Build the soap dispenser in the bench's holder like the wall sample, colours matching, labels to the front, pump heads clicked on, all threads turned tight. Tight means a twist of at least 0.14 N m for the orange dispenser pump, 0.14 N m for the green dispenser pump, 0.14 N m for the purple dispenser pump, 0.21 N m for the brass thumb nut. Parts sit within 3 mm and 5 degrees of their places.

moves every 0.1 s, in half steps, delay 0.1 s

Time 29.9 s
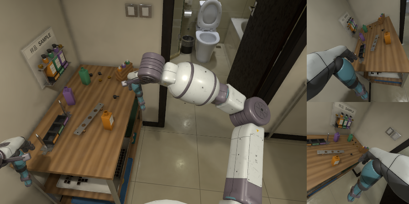C545 R483645407499600500461499592119t521486652i530630654m506630655e597640375 L387658332500600500540500408119t522514652i530370654m506370654e340660225

hold
R500496500 L500496500
R501486498e494500504 L501486498e498502512
R501472498e492492504 L501472498e500500519
R501460498e490482503 L500460500e501492522
R501452498e489472500 L501452498e503482522
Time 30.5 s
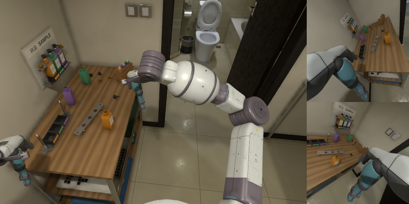C545 R483642407499600501461499592119t521486652i530630654m506630655e597639375 L387655331500600501540500408119t521514652i530370654m506370654e340660227

R501446498502500501500e489470500 L503448499502500501500e504478525
R500456500e492472499 L500456500e504480518
R500460500e494470500 L499460502e503478516
R499460502e494464498 L500458500e504470512
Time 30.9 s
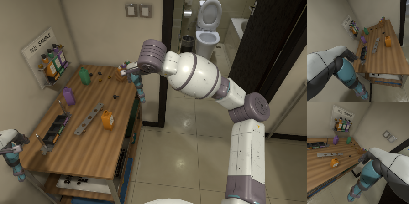C545 R483632406499600501461498592119t521486652i530630654m506630655e595634375 L388645331500600502540501408119t521514652i530370654m506370654e341657231

R500454500e495460496 L500456500e505466510
R501458498e495464496 L500458500e505470510
R501462498e497468497 L500464500e505474510
R500460500e497466497 L500460500e505472510
